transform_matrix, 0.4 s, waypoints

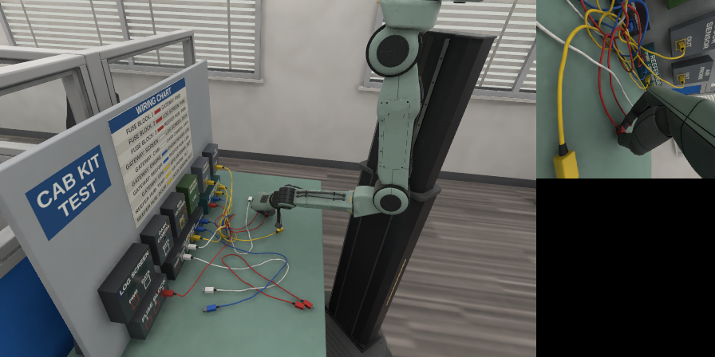R 185 -356 19, -47 -33 -82, 57 -82 1, 0, tips 16 43 148, 21 70 151, 8 53 80, -13 50 72. Base. Camera 738 468 816, -47 -70 -53, -84 54 4
matrix: 0.674 0.571 -0.469 0.185 0.463 -0.821 -0.334 -0.356 -0.576 0.008 -0.818 0.019; gripper: 0.000; thumb: 0.016 0.043 0.148; index: 0.021 0.070 0.151; middle: 0.008 0.053 0.080; ring: -0.013 0.050 0.072
base: 0.000 0.000 0.000

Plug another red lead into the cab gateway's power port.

matrix: 0.653 0.605 -0.455 0.192 0.501 -0.796 -0.339 -0.356 -0.567 -0.006 -0.823 0.052; thumb: 0.026 0.074 0.135; index: 0.027 0.038 0.136; middle: 0.008 0.054 0.075; ring: -0.013 0.051 0.068
